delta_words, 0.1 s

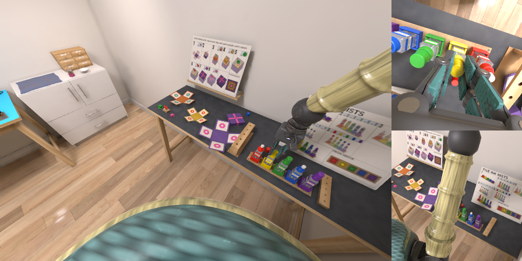R 367 495 341, 0 100 1, -78 0 63, 18. Camera 624, 0 73 69, 100 0 0

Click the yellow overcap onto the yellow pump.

R down 1 tipaway 0 close 18
